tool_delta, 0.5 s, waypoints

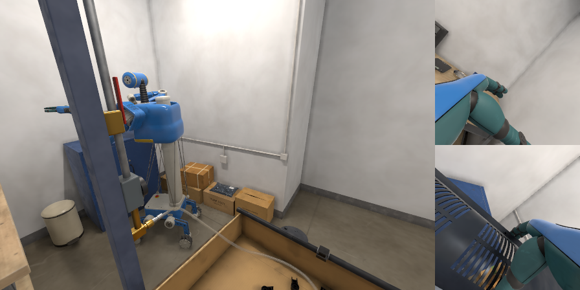R -887 343 1974, 4 99 -14, 1 14 99, 96, tips 15 -23 117, 21 112 121, 4 114 121. L -1197 157 1351, -91 3 42, 42 8 91, 96, tips 15 12 123, 21 -106 124, 4 -106 125. Base. Camera 552, -1 33 94, 100 3 0

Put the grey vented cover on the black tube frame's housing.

R499500499500500499500t499522506i499482505m500487503 L501500498500500500500 B475542664
